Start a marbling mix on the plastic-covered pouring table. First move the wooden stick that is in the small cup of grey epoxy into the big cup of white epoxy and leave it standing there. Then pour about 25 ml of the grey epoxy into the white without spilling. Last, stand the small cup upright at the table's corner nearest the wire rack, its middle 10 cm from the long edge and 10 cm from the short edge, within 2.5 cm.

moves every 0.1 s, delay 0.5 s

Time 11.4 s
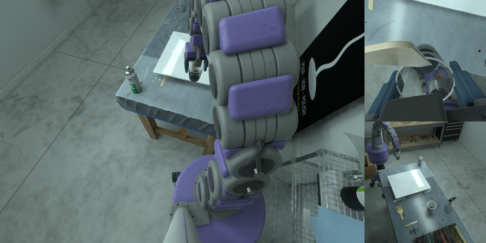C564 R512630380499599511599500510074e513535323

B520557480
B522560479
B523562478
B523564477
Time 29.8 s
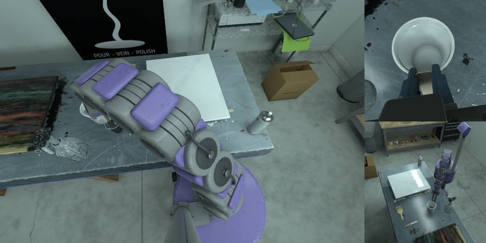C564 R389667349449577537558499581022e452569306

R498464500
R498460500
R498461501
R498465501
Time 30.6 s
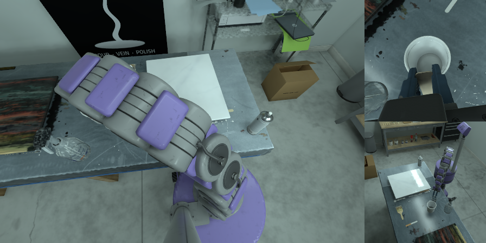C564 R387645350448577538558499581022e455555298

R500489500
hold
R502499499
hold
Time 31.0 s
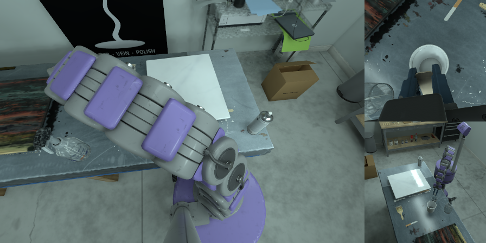C564 R387634350449577537558499581022e457550294

hold
hold
R492497506501500502500
R481494514502500504500
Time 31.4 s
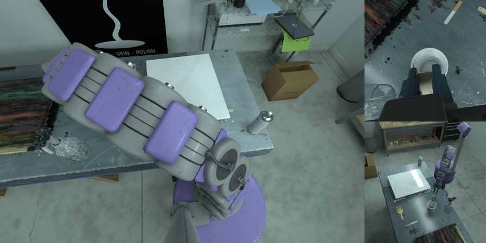C564 R386632351448577537558499581022e457549294

R472493521503500505500
R467492524504499507500
R465501525504499506500
R466510525503500505500
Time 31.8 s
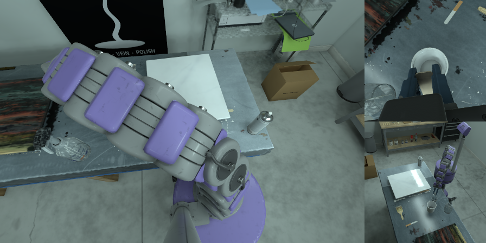C564 R384631352448576538558499581022e456550295

R476529517500500501500
R488541508497499497500
R495544502496499495500
R498541502497500496500
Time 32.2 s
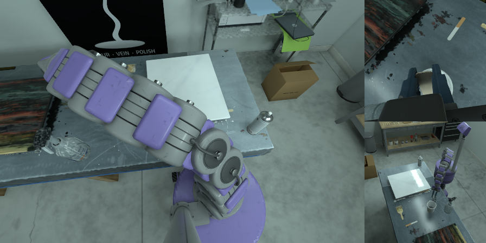C564 R371630362443571541558500582022e450558302

R499535502497500496500
R500531501497500496500
R499524501498500497500
R499518500499500498500
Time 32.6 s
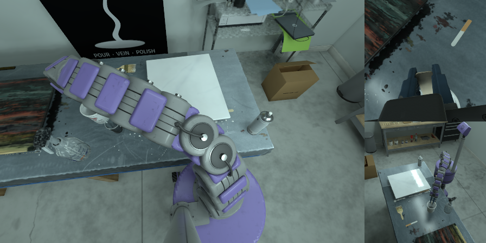C564 R363647367445574538557500582022e443574312

R501515499499500498500
R501510500499500499500
R501503500
hold
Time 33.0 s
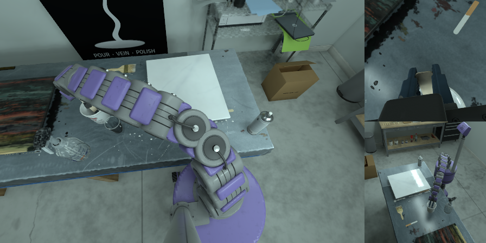C564 R362662368450579535558500582022e441584317

R502497498500500500500
hold
hold
R501498499
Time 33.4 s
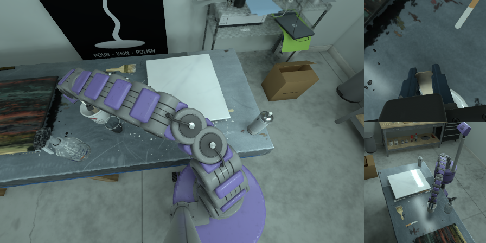C564 R362667368451580534558500582022e439588319

hold
R501497499
hold
hold
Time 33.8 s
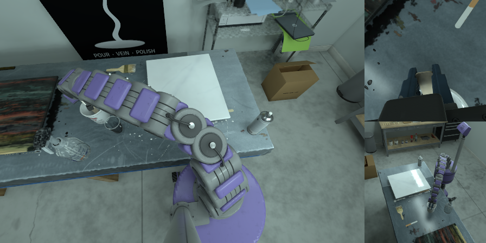C564 R362667368451580534558500582022e439588319

hold
R501498499500500500540
R501498499500500500540
R501498499500500500540
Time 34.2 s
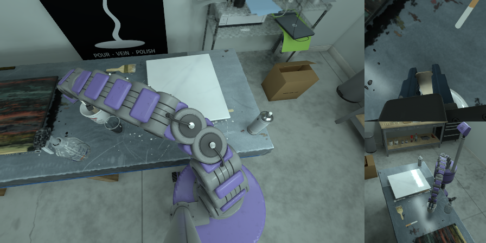C564 R362667368451580534558500582022e439588319

R501498499500500500540
R501498498500500500540
R501498498500500500540
R502497499500500500534
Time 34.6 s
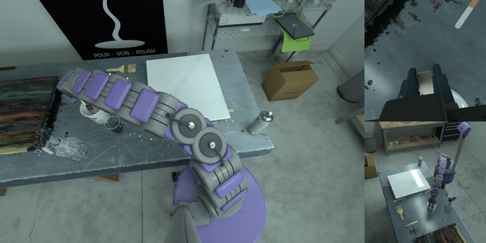C564 R362667368452581534558500582033e439588319

hold
hold
R501498499
hold
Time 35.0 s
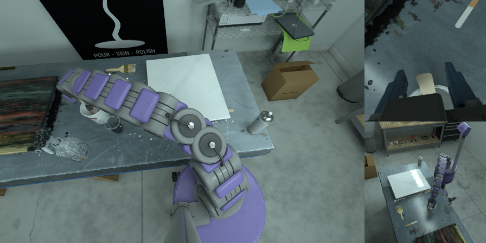C564 R362667368452581534558500582069e439588319

hold
R503495497
R507488495
R512481492
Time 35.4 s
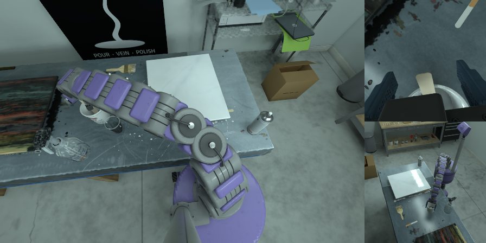C564 R362667368452581534558500582094e439588319

R517475489
R521478482501501501500e510478476
R525484475502503502500e508478463
R530493472503506503500
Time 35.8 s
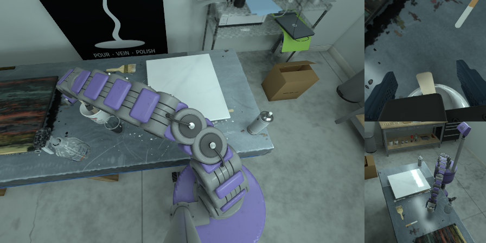C564 R363665367452581534558500582094e440586318

R530501472503508503500
R530507472504509503500
R531510471505509504500
R533509469506510504500
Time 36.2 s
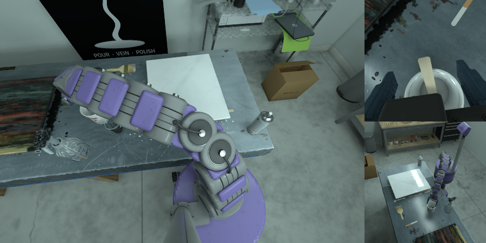C564 R371657361451579537560500580094e444575306

R536511467506511504500
R537511467506511504500
R536511468506511504500e499511456
R534512470506510504500e497515458
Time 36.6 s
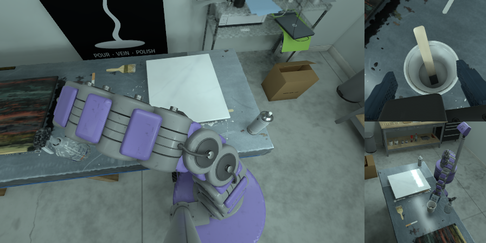C564 R384659349451573547569499572094e445568290

R530514473505510504500e494520460
R525516476505510504500e492521469
R521519480505509503500e489524475
R516520486505508503500e486528478
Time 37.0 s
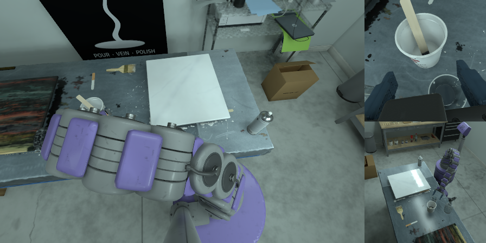C564 R398664335455565561579498561094e446570273

R510519491504507503500e485527486
R506518495503505502500
R503510498502503502500
hold
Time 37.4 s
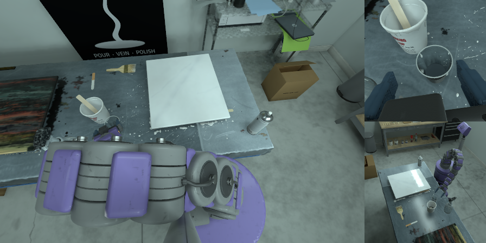C564 R410671325461558571587499549094e444578261

R502500499
hold
hold
hold
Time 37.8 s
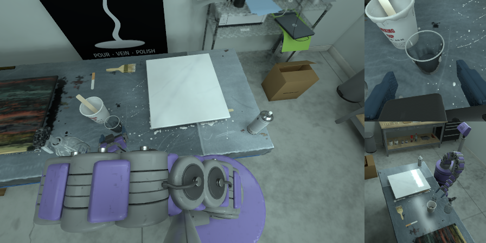C564 R412678323464553577591500542094e439587257

hold
R501499500
hold
hold
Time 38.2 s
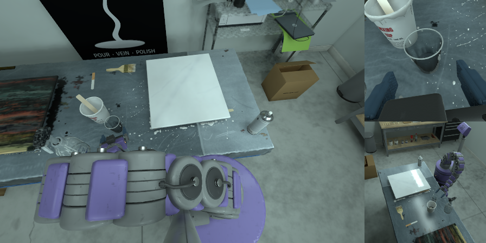C564 R413678323464553577591500542094e439587257

R499503506
R495508513
R493512520
R492513522
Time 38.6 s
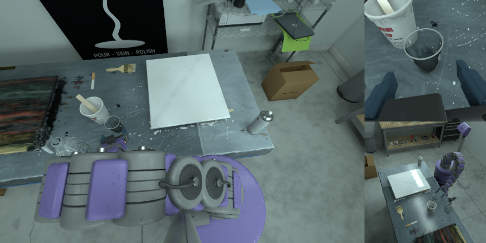C564 R413678323464553577591500542094e439587257

R493513522
R493512520
R494510517
R495507514
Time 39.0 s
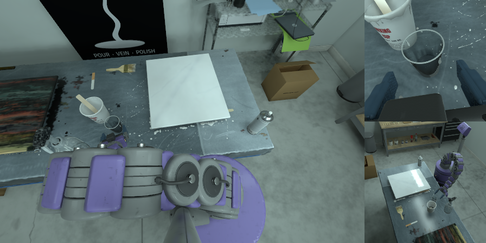C564 R410682328465553577591500542094e437591263

R497505511500500500500
R498504507
R500502503
hold
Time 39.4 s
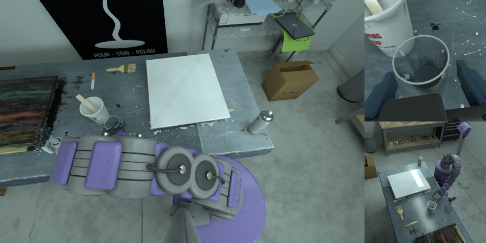C564 R407688337465553577591500542094e434597272

R501498499
hold
R501498499500500500497
hold
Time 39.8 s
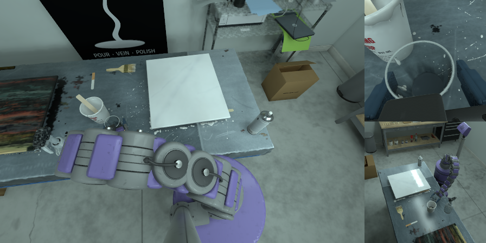C564 R405691341465553577591500541094e433600276

hold
R501499500500500500497
hold
R501498499500500500497
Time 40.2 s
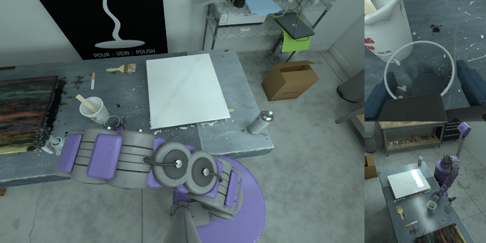C564 R405691341465553577591500541092e433599276

hold
R501498499500500500497
hold
R501498499501500501497
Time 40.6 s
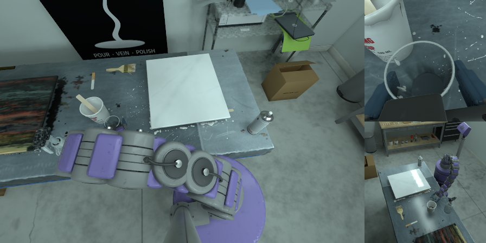C564 R405691341465553577591500541088e433600276

hold
R501499499500500500497
hold
R502498500500500500497
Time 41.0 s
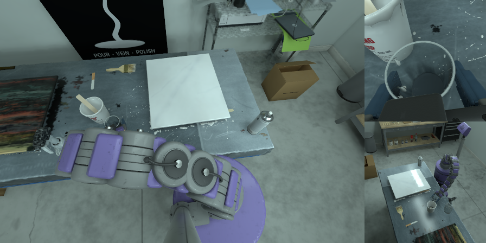C564 R405691341465554577591500541082e433599276

hold
R501498499500500500497
hold
hold
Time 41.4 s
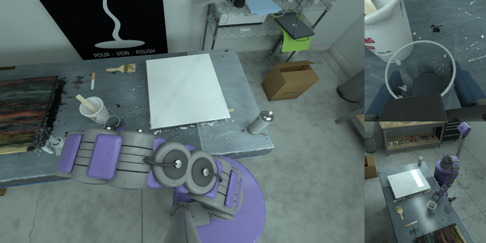C564 R405691341465553577591500541076e433600276

hold
hold
R502491499500500500497
R502483499500500500496
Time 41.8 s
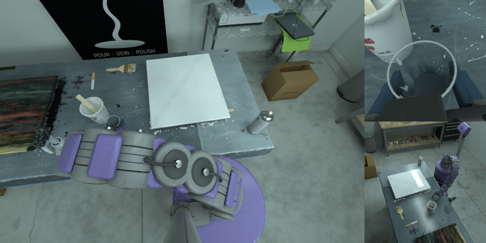C564 R405690341465553577591500541071e433599276

R501473499500500500508
R501465500
R502457500
R502452501501500500500
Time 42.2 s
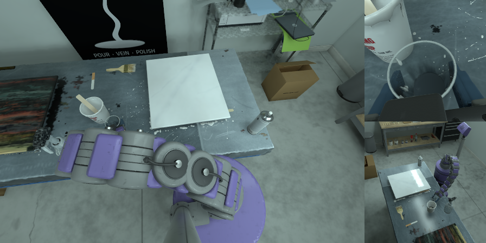C564 R405689341465553577591500541071e434598275

R499449505502497499500
R497451510503494497500
R494463517505490495500
R491476522507486494500
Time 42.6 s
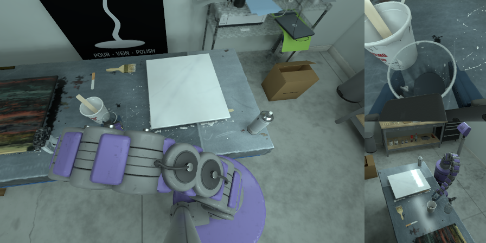C564 R405676341465553577591500542070e438586273

R490487524507485494500
R490492524507485494500
R490493523507485494500
R490493522507485494500
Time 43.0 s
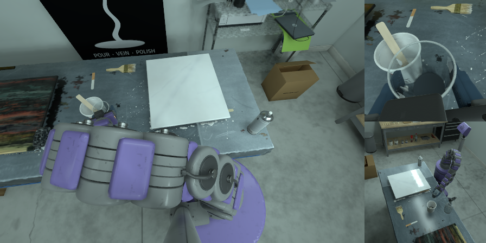C564 R403656346460552576587494550070e446572273

R489492522507484494500
R489492522507484493500
R490492522508485493500
R491494521509486494500
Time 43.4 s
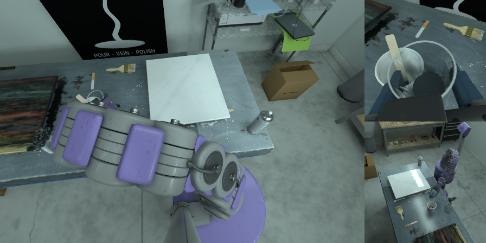C564 R398652357449549570572480567070e449571285

R490496517510487494500
R489499513512489493500
R489503507514492493500
R489505503515494494500
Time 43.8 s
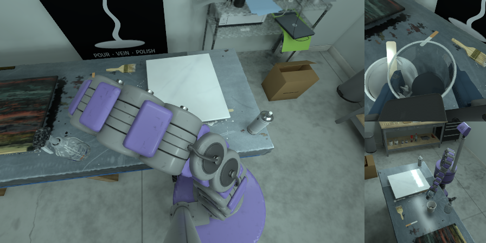C564 R393650367438548562552465578070e453570299

R489504501515495495500
R490504500515496495500
R492504499514496496500
R493504499512496496500
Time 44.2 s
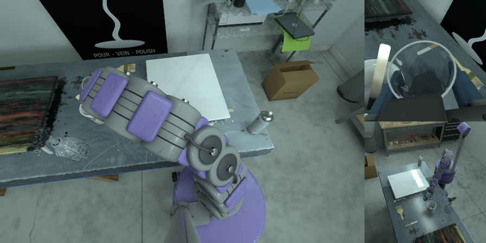C564 R388651373433544560534446577070e451575304

R495504500510497497500
R495503500508498497500
R496501500507498497500
R497499499506498498500
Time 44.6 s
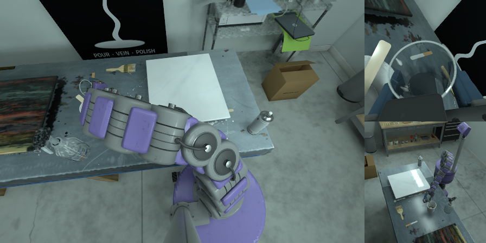C564 R383653374432536564523428565070e446585299

hold
hold
hold
hold
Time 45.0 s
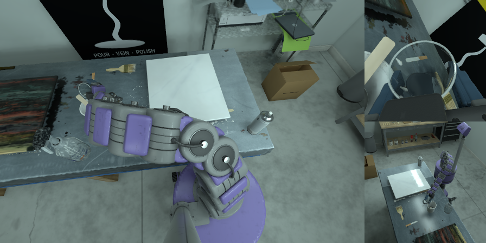C564 R380655375431531566517419556070e445591298

R501496499508499499500
R500495498515498497500
R500494497517498496500
R501494497517499496500
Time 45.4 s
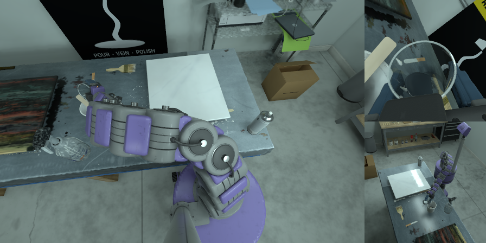C564 R380656375431530566516417554070e445592298

R501495496517500496500
R500495496516500496500
R500493496515500497500
R500491495515500497500
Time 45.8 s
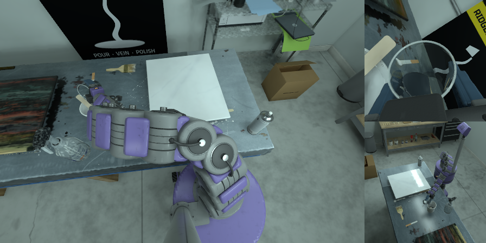C564 R379654374430521569511409539070e444596295

R501492495514500497500
R500492495513500498500
R500492495511500498500
R500491495510500498500
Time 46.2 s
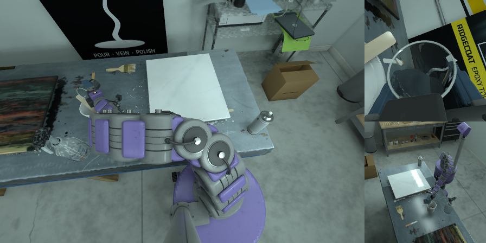C564 R379653373431509572504401516070e442602293

R501492496508500498500
R501494497506500498500
R501495498504500499500
R501496498503500500500
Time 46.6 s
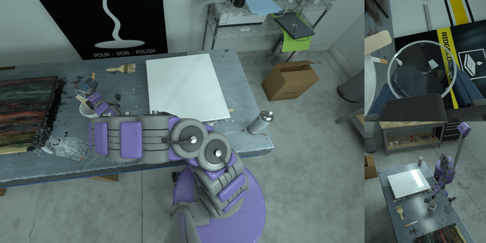C564 R379650371431498573500400497070e441605292

hold
hold
hold
hold
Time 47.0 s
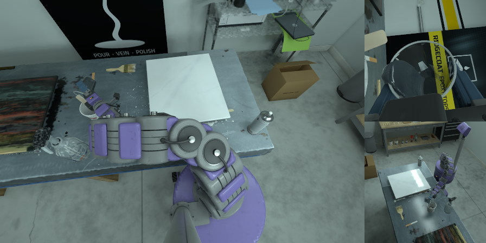C564 R378648370431493572497401487070e441606292

hold
hold
hold
hold
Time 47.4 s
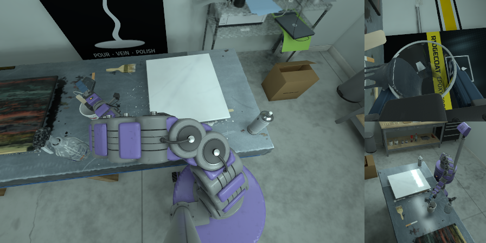C564 R378648370431492572497401486070e441607292

hold
hold
hold
hold
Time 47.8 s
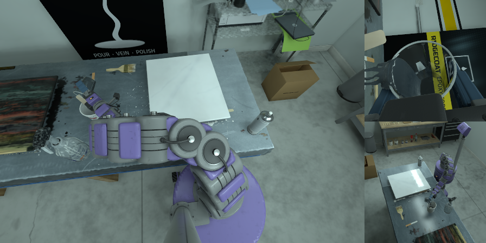C564 R378648370431492572497401486070e441607292

hold
hold
hold
hold
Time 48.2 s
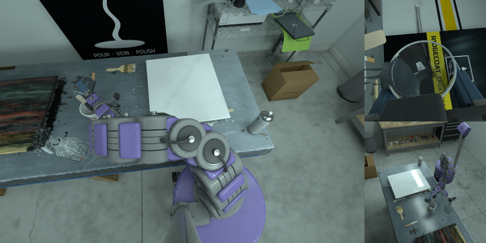C564 R378648370431492572497401486070e441607292

hold
hold
R502498499501500500500
hold
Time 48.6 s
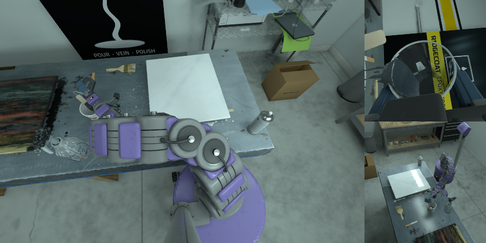C564 R378648370431492572497401486070e441607292

R501498499
hold
hold
R502499499499500500500
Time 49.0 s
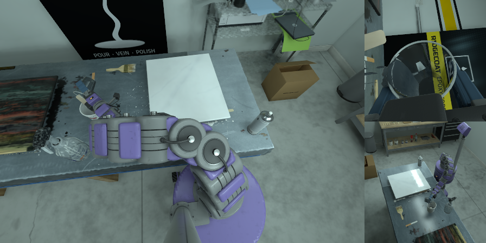C564 R378648370431491572497401485070e441607292

R502501500495500501500
R502504502491500503500
R502507504487500504500
R503508504483500504500
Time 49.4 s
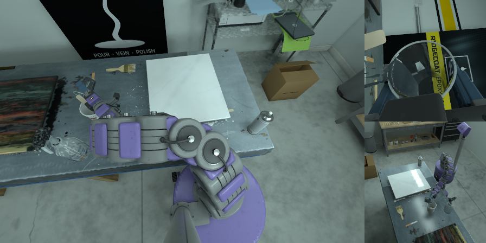C564 R378648370431491572497401485070e441607292

R503507504482500504500
R502506503483500504500
R502504503482500504500
R502501503482499504500
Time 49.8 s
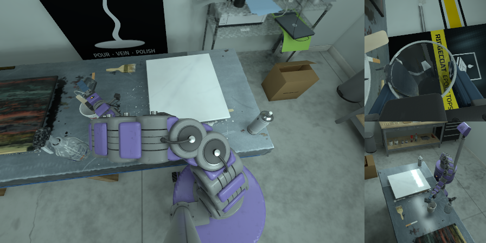C564 R379650372431498573501400498070e441605293

R503500502483500504500
R503502501482501504500
R503500500482502505500
R504499500483503505500
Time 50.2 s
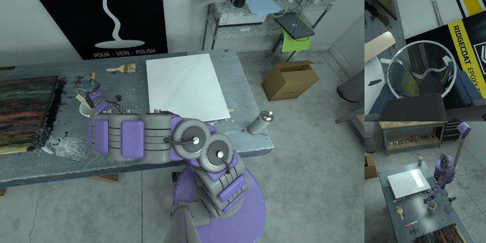C564 R379654374431513571507403525070e443600294

R503496500483503505500
R503496500484504505500
R503497499490503503500
R502497499
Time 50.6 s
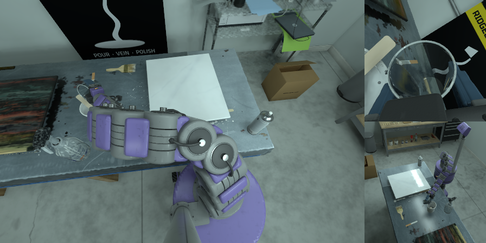C564 R380655375431527567515414550070e445594297

hold
hold
hold
hold
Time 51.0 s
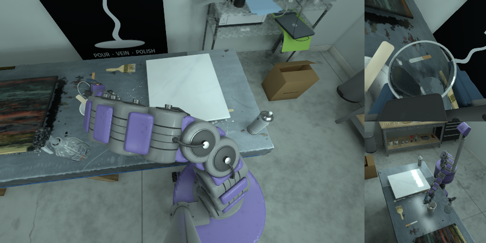C564 R380655375432536564523428566070e446588299

hold
hold
hold
hold
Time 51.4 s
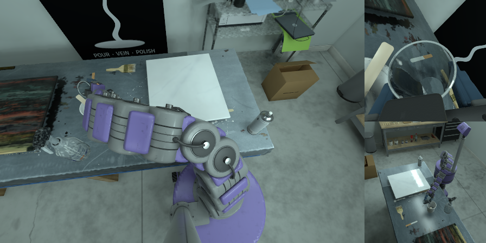C564 R380654375432537563523428566070e446587299

hold
hold
hold
hold
